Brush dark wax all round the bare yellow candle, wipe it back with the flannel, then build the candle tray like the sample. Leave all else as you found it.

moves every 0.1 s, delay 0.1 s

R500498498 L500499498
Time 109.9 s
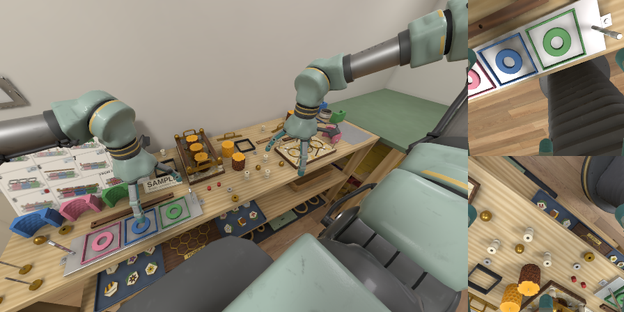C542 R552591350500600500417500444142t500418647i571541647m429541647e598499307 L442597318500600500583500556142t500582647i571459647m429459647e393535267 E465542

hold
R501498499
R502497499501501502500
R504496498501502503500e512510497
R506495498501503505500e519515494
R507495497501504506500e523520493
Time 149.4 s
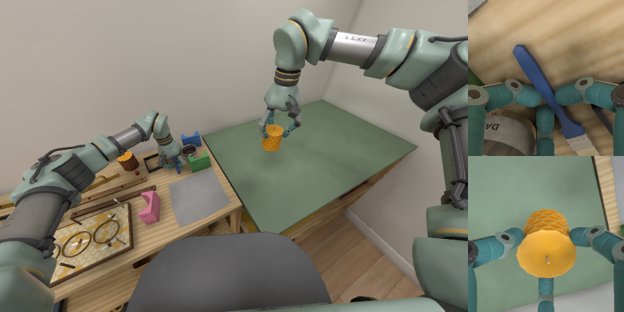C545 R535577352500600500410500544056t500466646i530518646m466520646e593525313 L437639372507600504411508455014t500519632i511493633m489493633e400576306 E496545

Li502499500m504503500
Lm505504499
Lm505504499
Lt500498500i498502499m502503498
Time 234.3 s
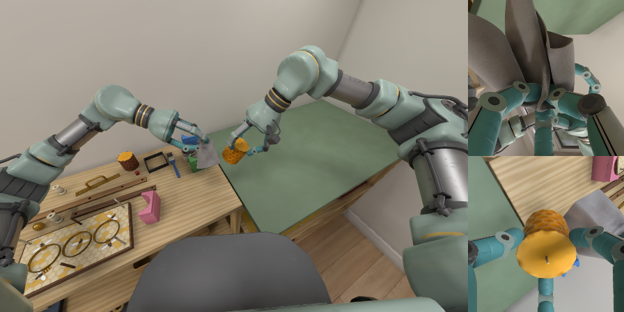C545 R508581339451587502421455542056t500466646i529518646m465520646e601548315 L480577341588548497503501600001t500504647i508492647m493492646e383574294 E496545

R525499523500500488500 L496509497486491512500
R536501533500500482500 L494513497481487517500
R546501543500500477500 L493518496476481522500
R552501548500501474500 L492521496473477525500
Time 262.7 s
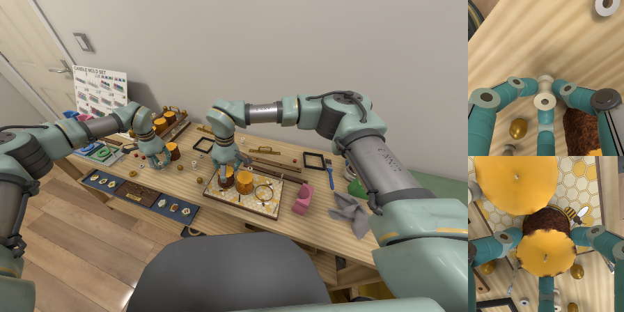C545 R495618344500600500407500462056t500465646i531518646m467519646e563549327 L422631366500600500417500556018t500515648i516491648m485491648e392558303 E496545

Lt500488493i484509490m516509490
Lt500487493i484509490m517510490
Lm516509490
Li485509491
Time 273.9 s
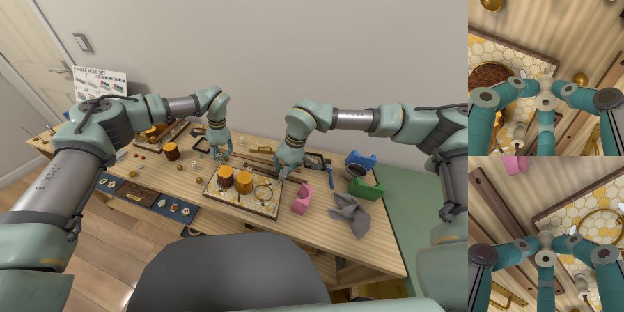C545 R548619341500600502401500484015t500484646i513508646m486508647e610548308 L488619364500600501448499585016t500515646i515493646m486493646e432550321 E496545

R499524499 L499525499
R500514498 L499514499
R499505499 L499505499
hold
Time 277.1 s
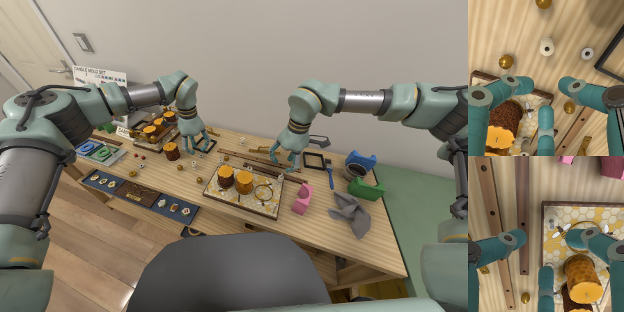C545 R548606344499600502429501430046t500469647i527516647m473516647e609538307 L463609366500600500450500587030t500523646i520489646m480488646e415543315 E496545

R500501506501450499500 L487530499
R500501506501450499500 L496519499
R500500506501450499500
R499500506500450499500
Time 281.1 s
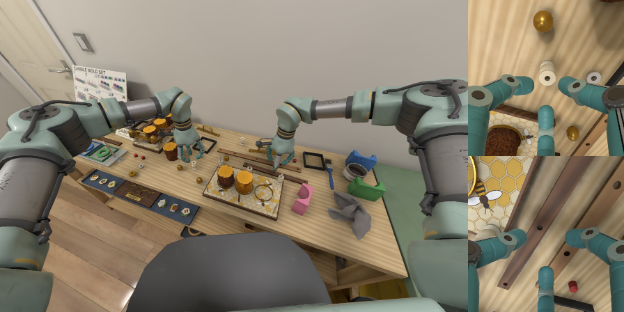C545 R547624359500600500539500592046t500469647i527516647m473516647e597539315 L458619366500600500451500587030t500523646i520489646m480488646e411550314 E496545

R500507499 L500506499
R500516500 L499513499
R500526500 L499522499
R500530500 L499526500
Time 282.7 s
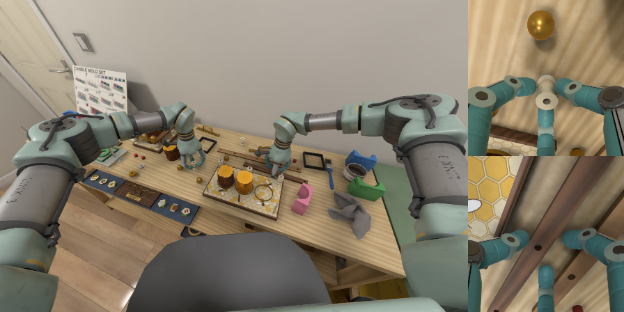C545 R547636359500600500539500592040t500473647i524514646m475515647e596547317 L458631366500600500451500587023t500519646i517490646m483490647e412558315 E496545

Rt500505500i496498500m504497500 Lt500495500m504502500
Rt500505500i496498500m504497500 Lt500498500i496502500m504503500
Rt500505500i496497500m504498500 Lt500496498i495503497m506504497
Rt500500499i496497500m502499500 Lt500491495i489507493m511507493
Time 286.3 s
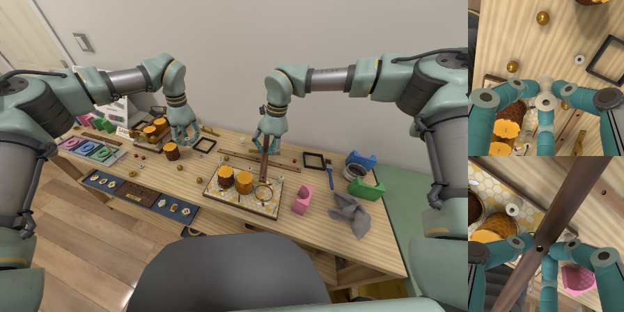C545 R533601354498600495595500468015t500477646i507509643m492509643e590528315 L458597366500600500451500587016t500515646i514492646m486492646e411537312 E496545

R483499492497551497500
R483498492497550497500i501489498m499489497
R483498492497550497500
R483499492497551497500 Li487510492m514510492
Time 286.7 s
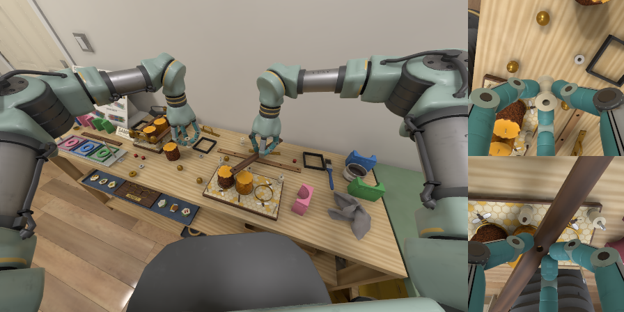C545 R527601351497600492562496422015t500477646i507509643m492509643e587529317 L458597366500600500451500587016t500515646i514492646m486492646e411537312 E496545

R483499492497551496500i494492495m505493496
R483499492497551496500e486502505
R483500493497550496500e485502505
R484506493497545496500
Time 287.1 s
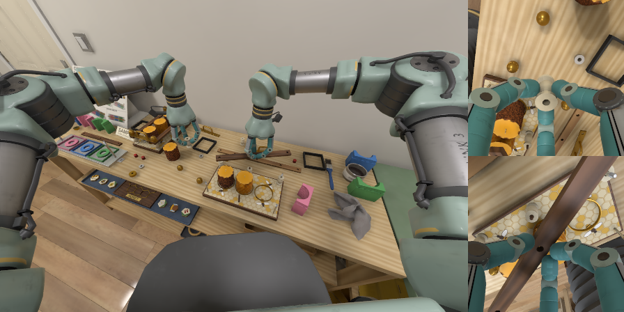C545 R521601349497600491509491401015t500478646i507510643m492510643e583530319 L458597366500600500451500587016t500515646i514492646m486492646e411536312 E496545

R486513494497539497500
R491519495498526498500
R496521497499515499500
R499515498
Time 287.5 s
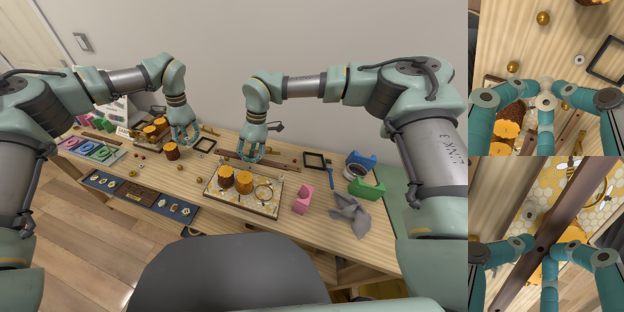C545 R517605348496599489468488406015t500478646i506510643m492510643e580532320 L458597366500600500451500587016t500515646i514492646m486492646e412536312 E496545

R500508498
hold
hold
hold
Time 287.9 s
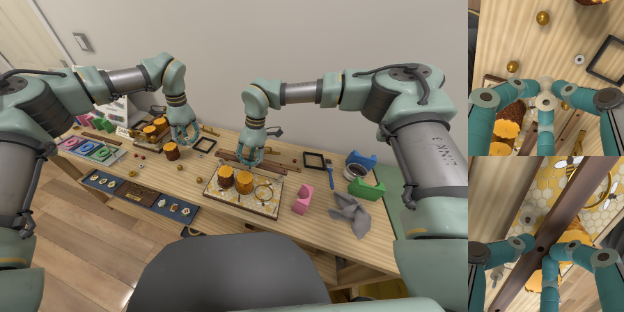C545 R517609347496599489465488407015t500479646i506510643m492510643e580535321 L458597366500600500451500587016t500515646i514492646m486492646e411536312 E496545

R503501504497499501500
R505505509494498503500
R506511512492498504500
R506515511493498504500
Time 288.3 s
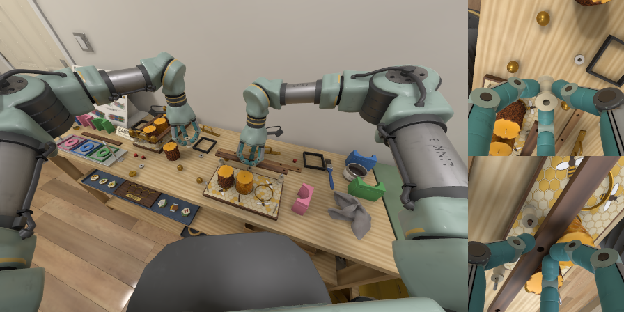C545 R518610350494598484467483407015t500479646i506510643m492510643e580537322 L458597366500600500451500587016t500515646i514492646m486492646e411536312 E496545

R504515507
R502512502
R501509499
R500506499500500500500
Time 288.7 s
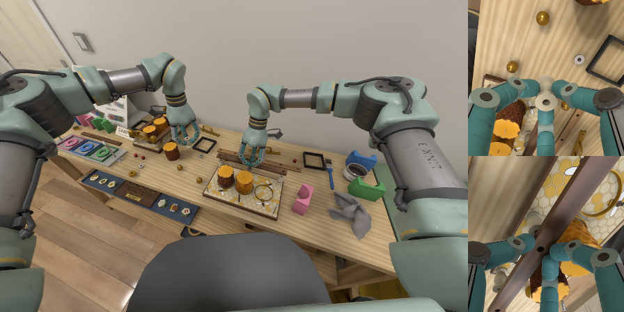C545 R519615351492598480468478408015t500479646i506510643m492510643e579541322 L458597366500600500451500587016t500515646i514492646m486492646e411536312 E496545

hold
R500501499
hold
hold
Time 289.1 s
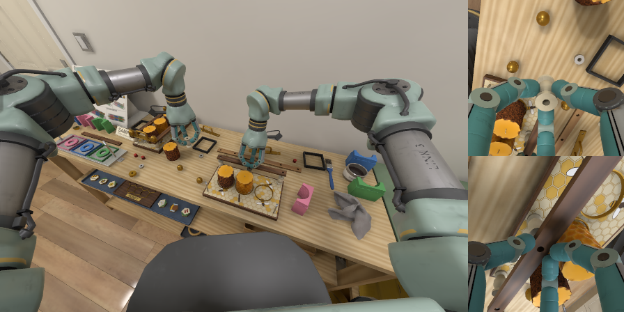C545 R519616352492598480468478408015t500479646i506510643m492510643e579542323 L458597366500600500451500587016t500515646i514492646m486492646e411536312 E496545

hold
R500504499
R500508499
R500512499
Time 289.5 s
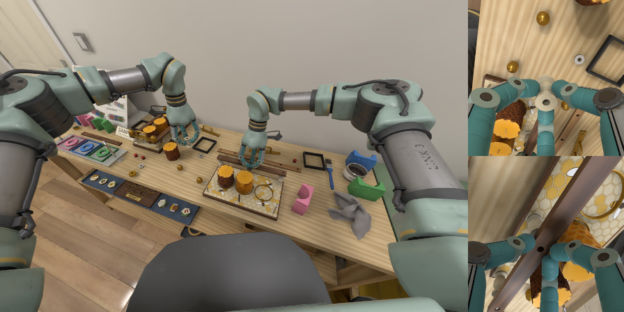C545 R519617352492598480468478408015t500479646i506510643m492510643e579542323 L458597366500600500451500587016t500515646i514492646m486492646e411536312 E496545

R501511499
hold
hold
R500500498
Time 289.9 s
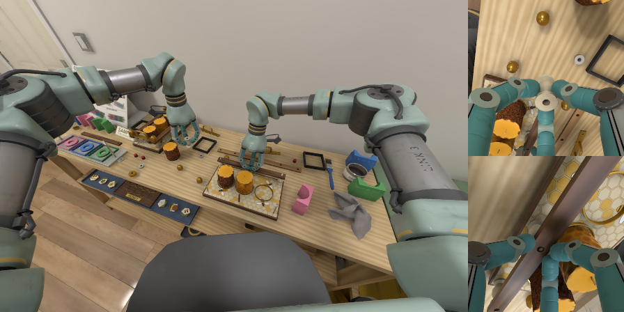C545 R519621352492598480468478408015t500479646i506510643m492510643e579544323 L458597366500600500451500587016t500515646i514492646m486492646e411536312 E496545

Li487509492m513510492
hold
hold
Rt500506498i498495498m502496498
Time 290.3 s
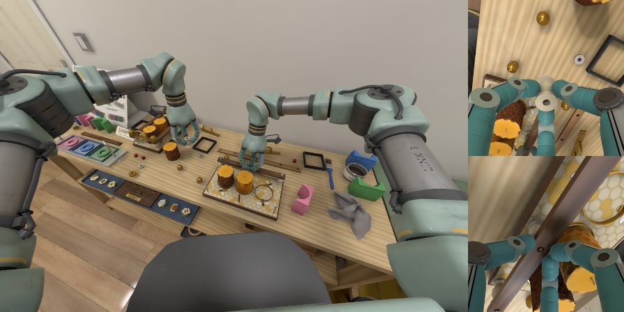C545 R519621352492598480468478408015t500479646i506510643m492510643e579545323 L458597366500600500451500587016t500515646i514492646m486492646e411536312 E496545

Rt500500501i499500500m501500500
Rt500498500i501501500m499501500
Rt500497499i503501500m497501500
Rt500496499i504502500m496502500
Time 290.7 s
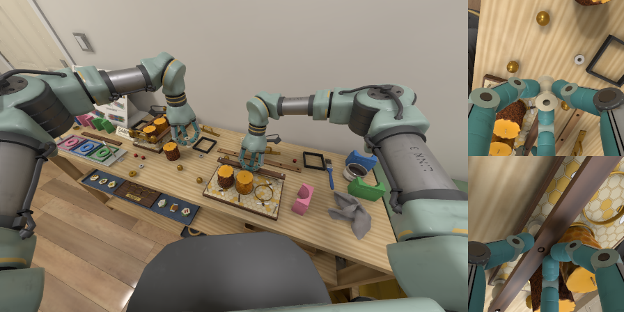C545 R519621352492598480468478408017t500477646i507511643m492511643e579545323 L458597366500600500451500587016t500515646i514492645m486492646e411536312 E496545

Rt500493500i512505501m489505501
Rt500495501i514504503m487504503
Ri513503503m488502503
Ri508501502
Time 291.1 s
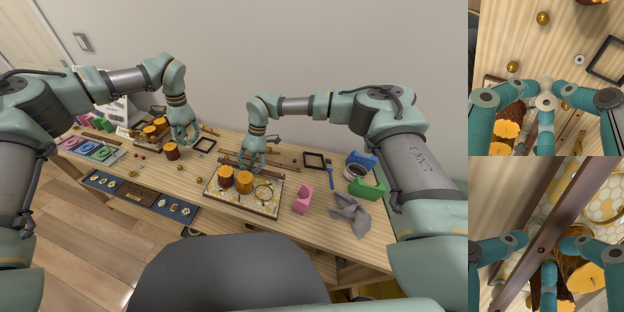C545 R519621351492598480468478408036t500470646i519515645m480515645e579545323 L458597366500600500451500587016t500515646i514492645m486492646e411536312 E496545

Ri505500501m496500501
hold
hold
R500496499m499501500
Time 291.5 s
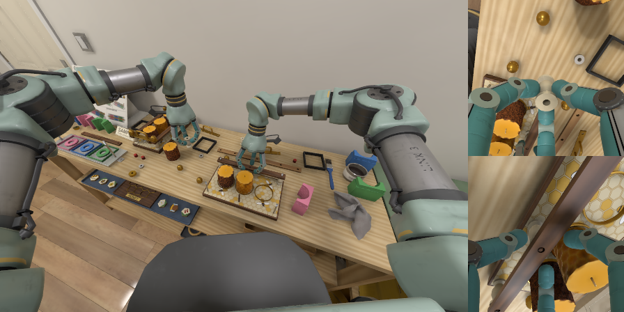C545 R519621351492598480468478408042t500470647i525515647m475514646e579545323 L458597366500600500451500587016t500515646i514492645m486492646e411536312 E496545

R500490499
R500482499m499500500
R500474499
R501472498
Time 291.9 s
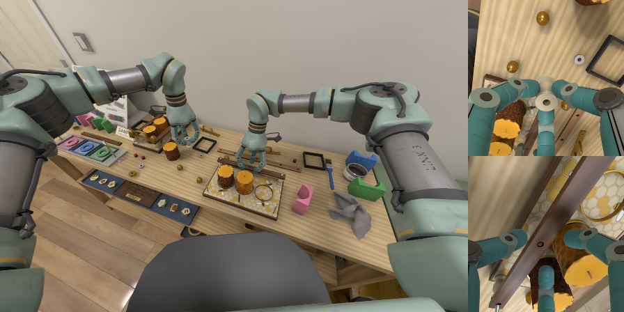C545 R519616352492598480468478408043t500470647i525515647m474515646e579542323 L458597366500600500451500587016t500515646i514492645m486492646e411536312 E496545

R501474498
R500482498
R500489499
Lt500487493i487509493
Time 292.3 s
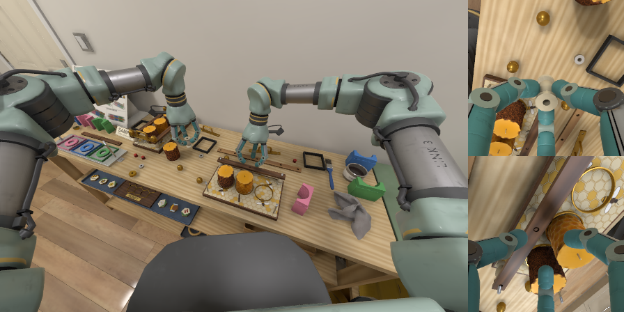C545 R519610352492598480468478408043t500470647i525515647m474515646e580538322 L458597366500600500451500587016t500515646i514492645m486492646e411536312 E496545

hold
hold
R506499503t500504500i496498500m503498500 L507499493500501500500
R514500508501500500500t500505500i496497500m504498500 L517500487500502500500
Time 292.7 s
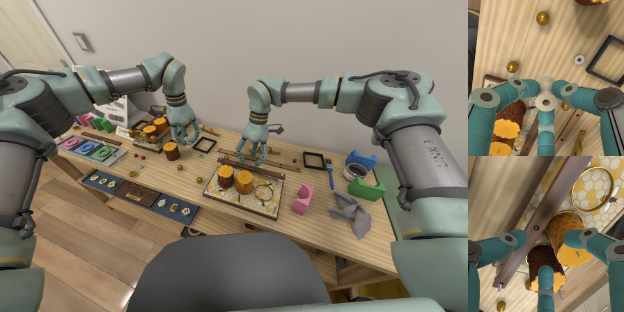C545 R519610352492598480468478408042t500471647i525515647m475514646e580538322 L459597365500600500451500587016t500515646i514492646m486492646e411536312 E496545

R527501516503500499500t500505500i496497500m504498500 L532501477500504500500
R538501523505500498500t500501500m502499500 L546503468500506500500
R549502531506500498500t500505498i493496497m507496497 L558504459500507500500
R557502538507500498500t500502499i497499499m502499499 L566504454500508500500
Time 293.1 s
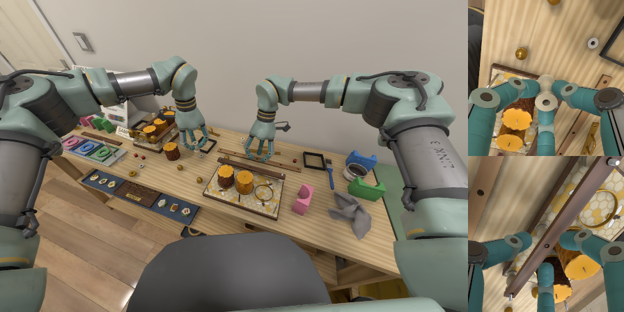C545 R530610359493598484468483407031t500476646i520511646m479512646e584538320 L472598357500600501456499590016t500515646i514492646m486492646e415537314 E496545

R562503541507500497500t500506498i493496497m507496497 L570505451499509500500
R564503542507500497500t500509497i489494495m511494495 L572505450499509500500
R564503542507500496500t500499501i500500501m500500501 L572505450499509499500e549510514
R562503541507500497500t500495502i507504503m494503503 L571505450500509499500e553510512
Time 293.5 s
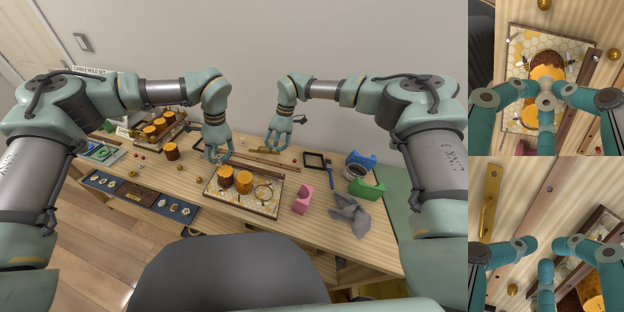C545 R548612372495599490468489406013t500483644i511507642m488507642e588539319 L492600342499600500464500593016t500515646i514492646m486492646e424537317 E496545

R557502537507500497500 L565504453500509499500e552509509
R549502531507500497500t500497501 L557504458500508500500e551508506
R537501523m498501501 L544502467500506500500e540505503
R525500516504500498500 L531501476500504499500
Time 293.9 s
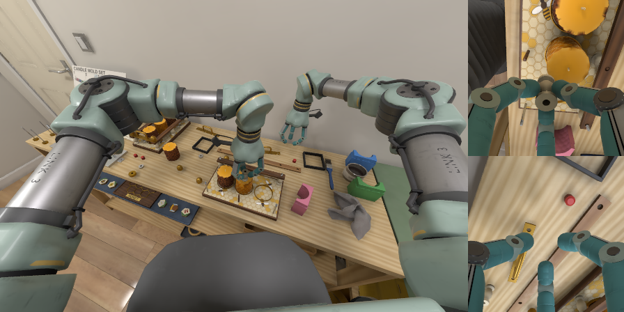C545 R567613384498600497467497406030t500477646i520511646m480511646e590541319 L513602327500600500474500597016t500515646i514492646m486492646e441540320 E496545

R513499509 L517501486
hold
hold
hold
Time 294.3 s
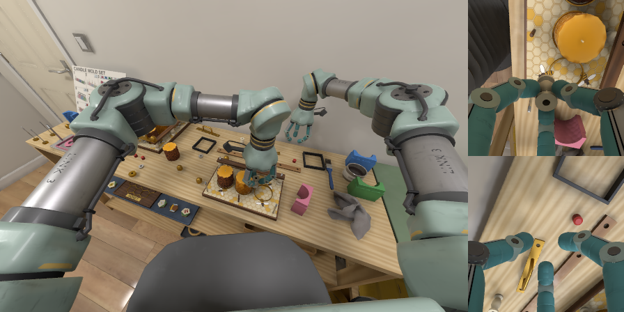C545 R572614388500600500467500405031t500476646i520512646m480511646e589543319 L519603323500600500476500597016t500515646i514492646m486492646e449541320 E496545

hold
hold
L499498499
R499498497
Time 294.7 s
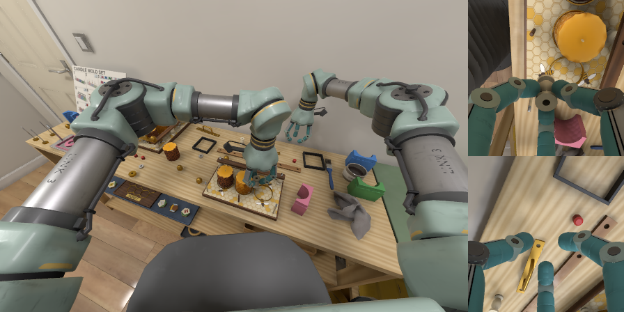C545 R572614388500600500467500405031t500476646i520512646m480511646e589543319 L519603323500600500476500597016t500515646i514492646m486492646e449541320 E496545

hold
hold
hold
B500501501
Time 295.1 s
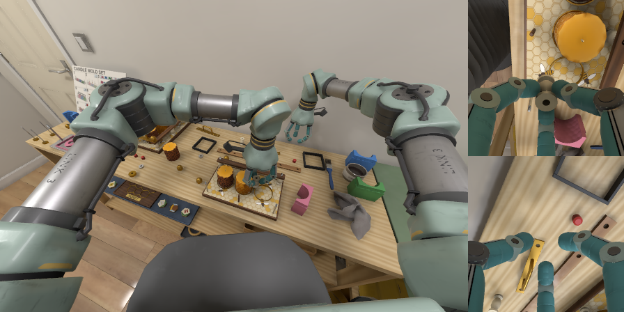C545 R572614388500600500467500405031t500476646i520512646m480511646e589543319 L519602323500600500476500597016t500515646i514492646m486492646e449541320 E496545

B504507511
B510518528
B516530545
B519537555
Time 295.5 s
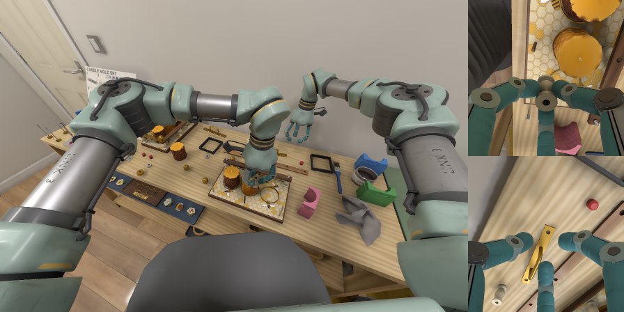C545 R570614388499600500467500406031t500476646i520512646m480511646e589543318 L518602324500600500476499597016t500515646i514492646m486492646e449541322 E496545

B519538555
B516532546
B511520530
L509497493
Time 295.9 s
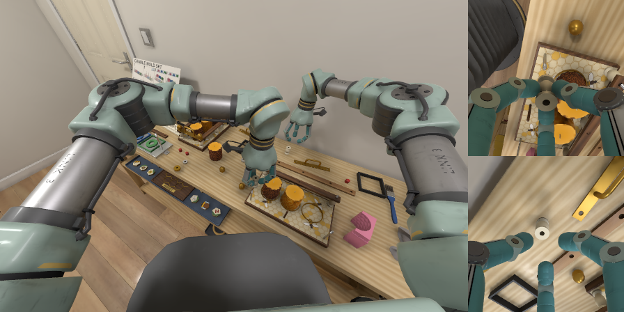C546 R573613387501600499467500405031t500476646i520512646m480511646e594543316 L520603322502600499476501597016t500515646i514492646m486492646e454541318 E496545

hold
hold
L499500501500500501500
hold
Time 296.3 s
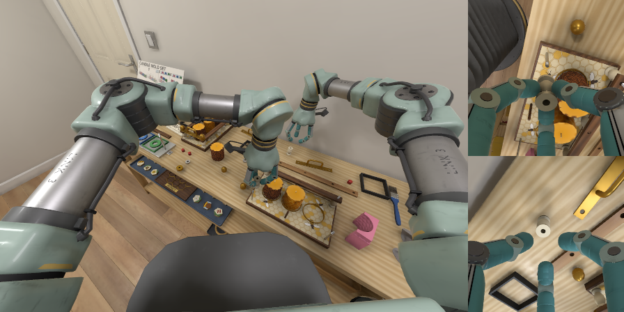C545 R572613388499600500467500406031t500476646i520512646m480511646e588543320 L519602323500600500476500597016t500515646i514492646m486492646e448541321 E496545

hold
hold
L501498497
hold
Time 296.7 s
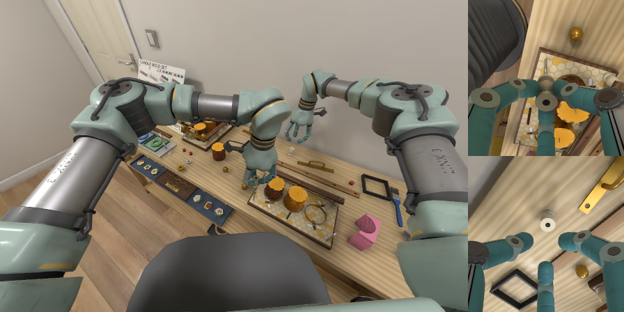C546 R572613387500600500467500405031t500476646i520512646m480511646e590543319 L520603323500600500476500597016t500515646i514492646m486492646e450541320 E496545

hold
hold
hold
hold
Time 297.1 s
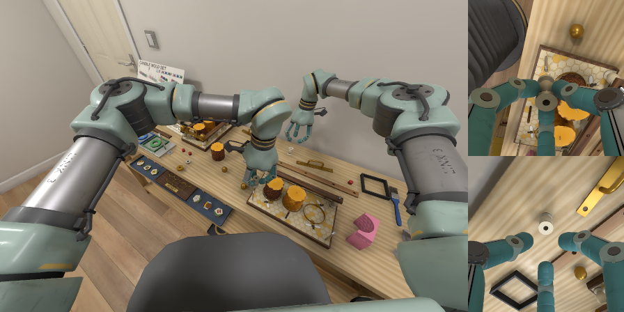C545 R572613388500600500467500405031t500476646i520512646m480511646e589543319 L519602323500600500476500597016t500515646i514492646m486492646e449540320 E496545

R499508498 L499505499
R499518497 L499511498
R499532497 L499517498
R499539497 L498519499
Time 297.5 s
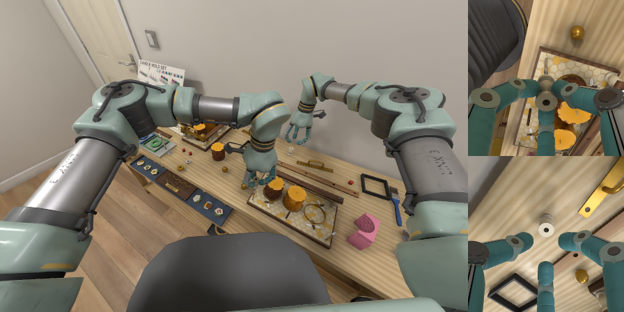C545 R572617388500600500467500405031t500476646i520512646m480511646e589545320 L519605323500600500476500597016t500515646i514492646m486492646e449542321 E496545

R499538498 L498517499
R498530498 L498513499
R498517498 L499509499
L499506498
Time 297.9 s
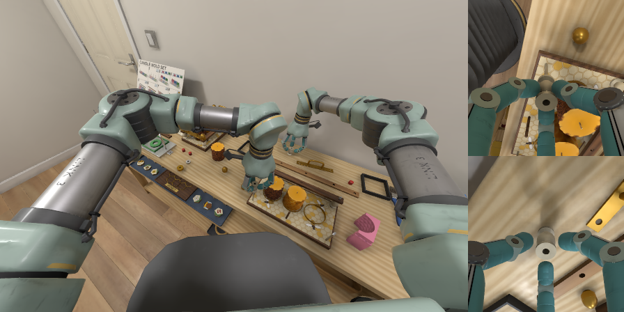C545 R572630387500600500467500405031t500476646i520512646m480511646e589552320 L519611323500600500476500597016t500515646i514492646m486492646e449546321 E496545

R499501498 L499504498
hold
R499499498500500499500
hold
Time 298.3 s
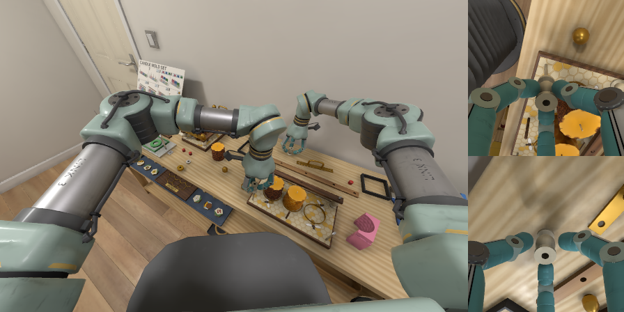C545 R572631388500600500467500406031t500476646i520512646m480511646e589554321 L519611323500600500476500597016t500516646i514492646m486492645e449546321 E496545

Lm512509493
hold
Rt500504500i497498500m504498500 L499500498
L499494498
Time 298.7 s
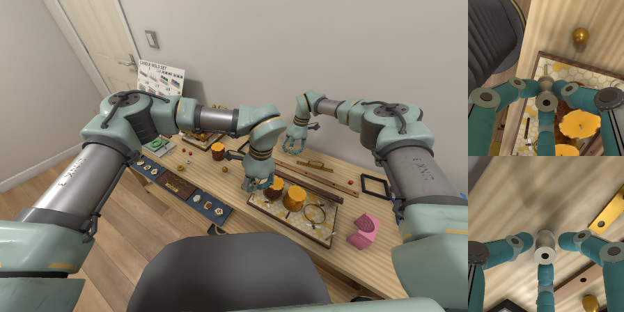C545 R572631387500600500467500406029t500477646i520511646m480511647e588553321 L519611323500600500476500597016t500516646i514492646m486492645e449546321 E496545

Rt500504500i496498500m504498500 L499489498
Rt500504500i496498500m504498500 L499485498
R499498498t500504500i496498500m504498500 L499485498
Rt500504500i496498500m504498500
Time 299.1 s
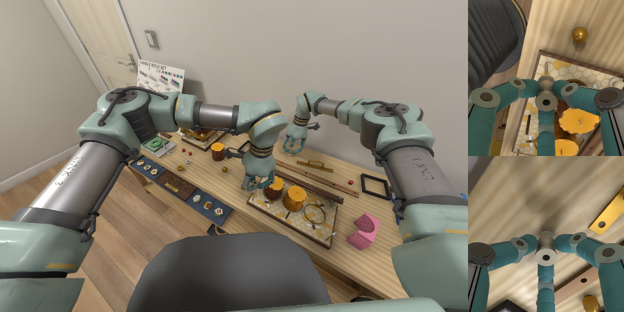C545 R572631387500600500467500406020t500482646i516509646m484509647e588553320 L519608323500600500476500597016t500516646i514492646m486492646e449545321 E496545

Rt500501499i499499499m502499499
Rt500505497i493496496m508496496
Rt500510495i487492492m513492492
Rt500512494i484491491m516491490
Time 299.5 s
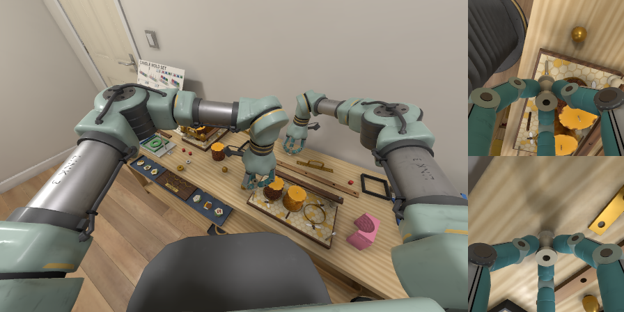C545 R572631387500600500467500406017t500483646i514508646m486508647e588553321 L519607323500600500476500597016t500516646i514492646m486492646e449543321 E496545

L500499499
Ri485493492 L500504499
Rm515491491 L500509499
L500512499501500501500
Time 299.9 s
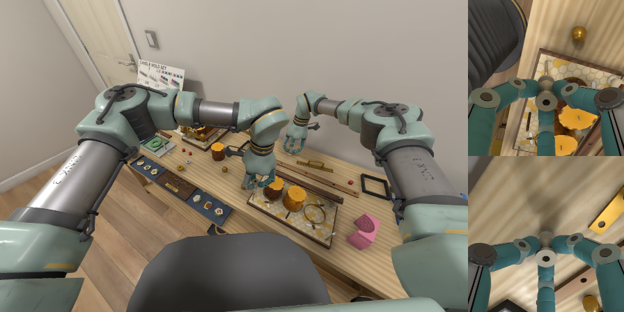C545 R572631387500600500467500406015t500484645i514507645m486508646e588553321 L519608323500600500476500597016t500516646i514492646m486492646e449544321 E496545

L500511499
L500509499
L499507499
hold
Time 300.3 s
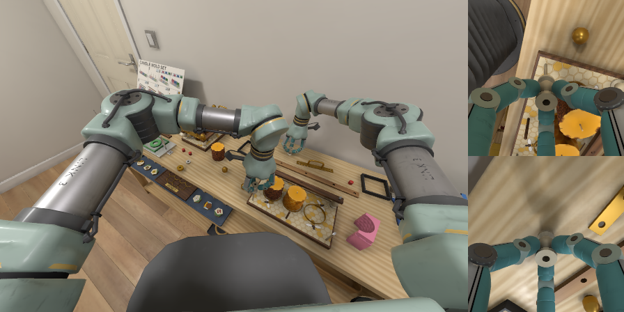C545 R572631387500600500467500406015t500484645i514507645m486508646e588553320 L519611323499600501476499597016t500516646i514492646m486492646e450546321 E496545

hold
hold
hold
hold
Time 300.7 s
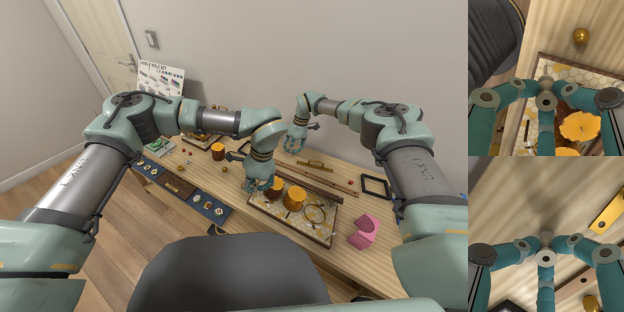C545 R572631387500600500467500406015t500484645i514507645m486508646e588553321 L519612323499600501476499597016t500516646i514492646m486492646e450547321 E496545

hold
L498499499
hold
hold
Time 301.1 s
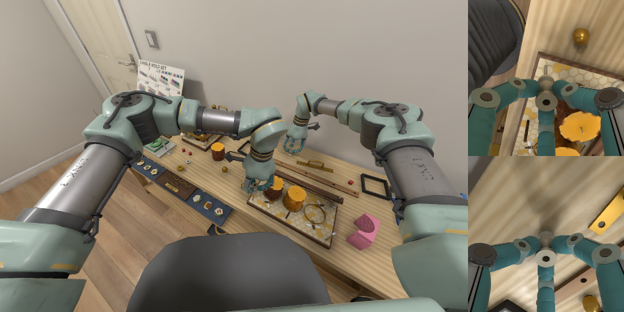C545 R572631387500600500467500406015t500484645i514507645m486508646e588553321 L519612323499600501476499597016t500516646i514492646m486492646e450547321 E496545

Li487510492
hold
hold
L499507499
